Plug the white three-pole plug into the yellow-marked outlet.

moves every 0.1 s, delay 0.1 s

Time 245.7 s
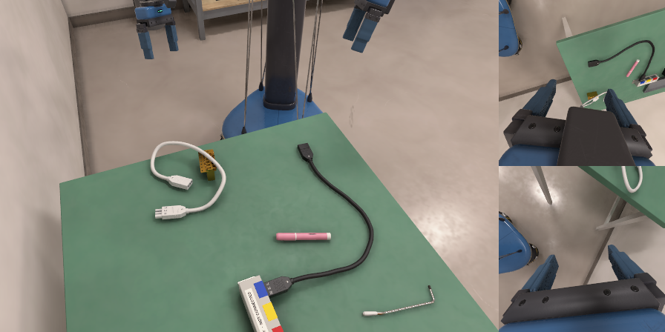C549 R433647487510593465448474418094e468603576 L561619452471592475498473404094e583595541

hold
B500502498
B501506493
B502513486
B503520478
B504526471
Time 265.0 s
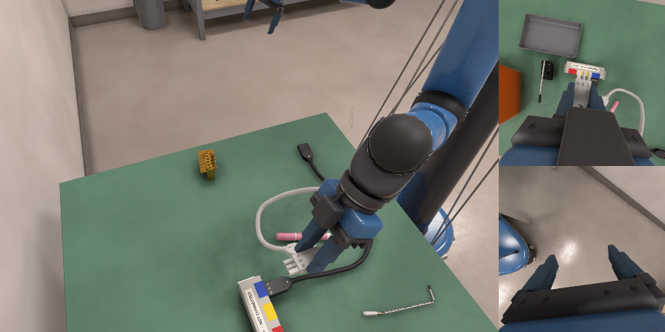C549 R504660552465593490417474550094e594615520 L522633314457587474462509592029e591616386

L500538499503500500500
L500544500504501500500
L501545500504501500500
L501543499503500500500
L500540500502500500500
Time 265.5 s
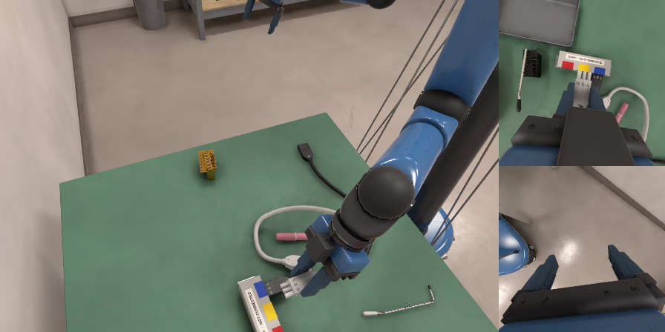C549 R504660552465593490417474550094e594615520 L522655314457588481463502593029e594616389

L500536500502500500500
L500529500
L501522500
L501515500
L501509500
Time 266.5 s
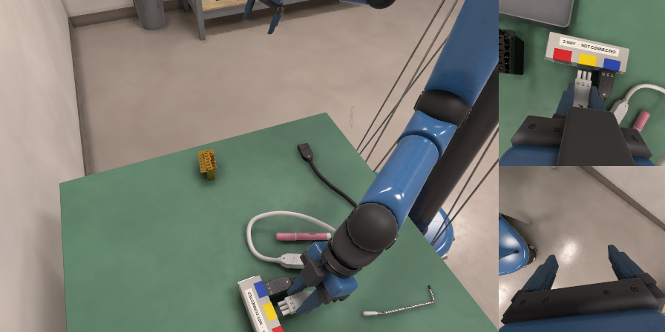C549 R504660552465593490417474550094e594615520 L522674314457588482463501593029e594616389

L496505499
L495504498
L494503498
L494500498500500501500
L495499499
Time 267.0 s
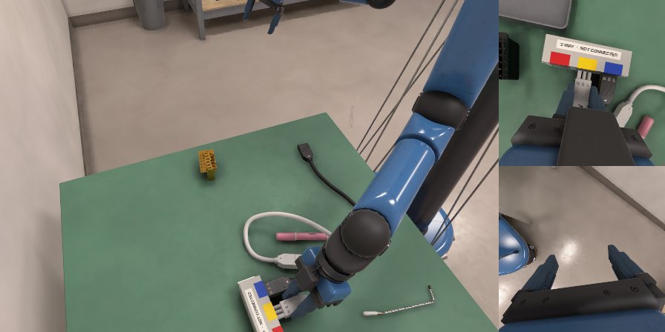C549 R504660552465593490417474550094e594615520 L519677313456588483464501593029e592616387

L497499499
L498499499
L499498499499500501500
hold
hold
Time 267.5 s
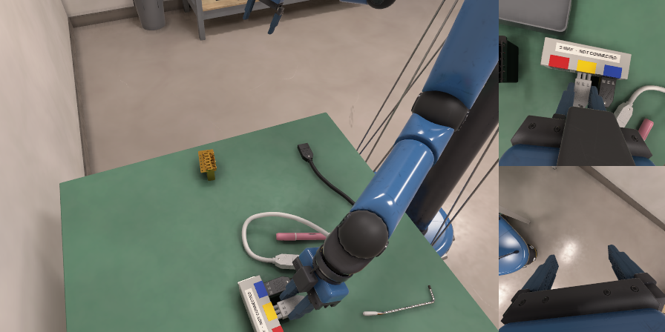C549 R504660552465593490417474550094e594615520 L518677313456588483464501593029e592616386

L497498499
L495498498
L493498497499500502500
L490498496499500503500
L488498495499500503500
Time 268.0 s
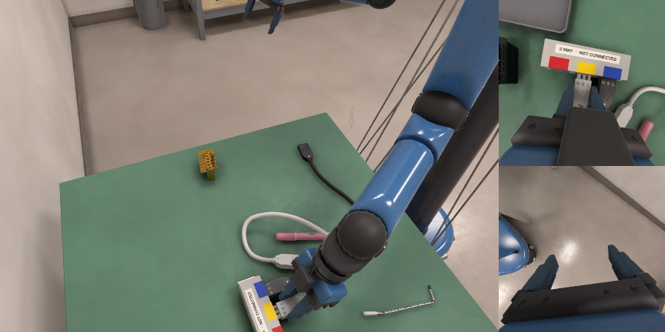C549 R505659552465593490417474550094e594615520 L517677312456588483464501593029e591615386

L487497495498500503500
L486497494498500504500
L484497493498500505500
L484497493
L483497493
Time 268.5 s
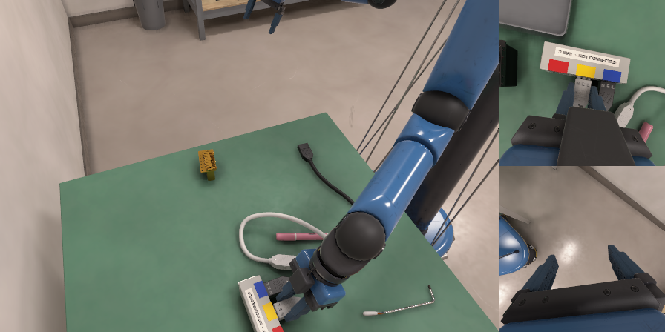C549 R505659552465593490417474550094e594615520 L516677312455588482464500593029e590615385

hold
L484497493
hold
hold
hold
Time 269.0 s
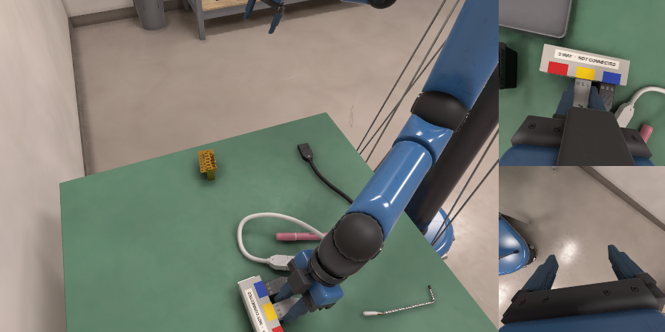C549 R505659552465593490418474550094e594615520 L515677312455587482464500593029e590615384

L488497495
L490497496498500502500
L495498498499500500500
L500499500500500499500
L502500501501500499500
L504500502
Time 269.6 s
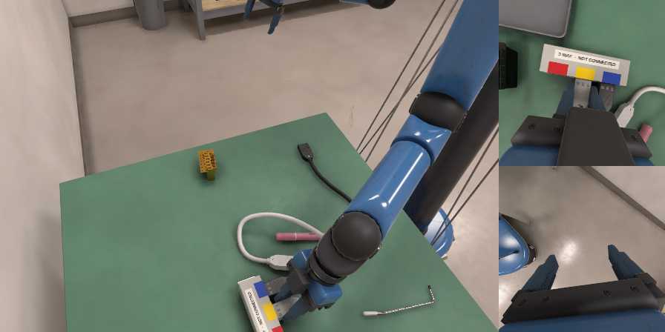C549 R504660552465593490418474550094e594615520 L515677312456588483464501593029e590615385

L504500502501500498500
hold
hold
hold
L502500501500500500500
L500499500500500500510
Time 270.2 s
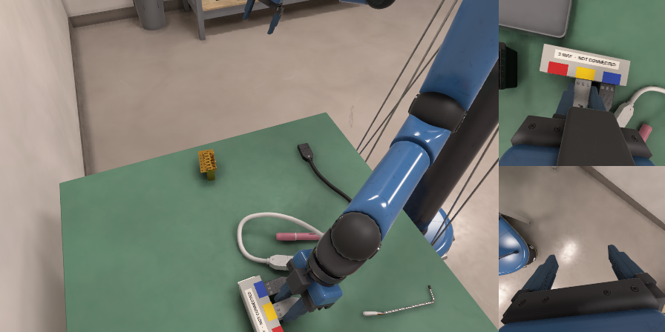C549 R504660552465593490417475550094e594615520 L515677312457589483464500593029e590615384

L500499500500500500508
hold
hold
hold
L501497501
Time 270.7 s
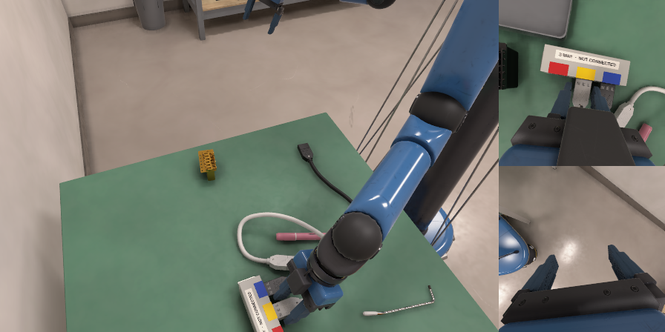C549 R504660552465593490417474550094e594615520 L516677311456588483464500593037e590615384

L503491501
L505483502
L507476502
L508469503
L510465504
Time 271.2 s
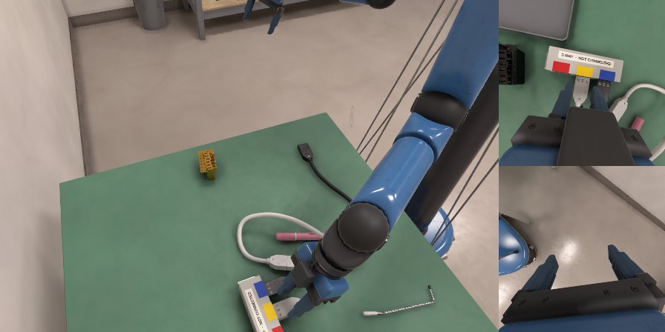C549 R504660552465593490417474550094e594615520 L517670312456588483464500593037e591615386

L510464504
L508467504
L506476502
L504485501
L502493501
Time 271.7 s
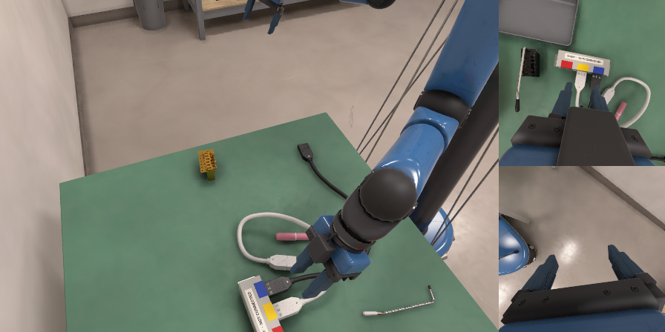C549 R504660552465593490417474550094e594615520 L522652314456588482464501593037e594616388

L500498500
hold
hold
hold
hold
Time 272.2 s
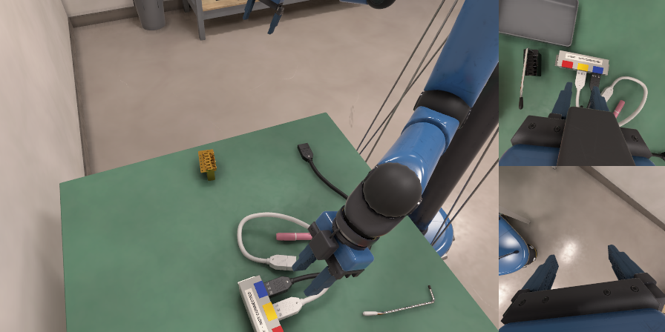C549 R504660552465593490417474550094e594615520 L523650314456588483464500593037e594616388

hold
hold
hold
hold
hold
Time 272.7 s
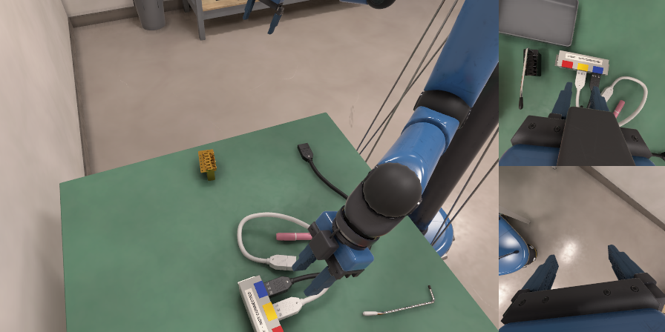C549 R504660552465593490417474550094e594615520 L523650314456588483464500593037e594616388

done
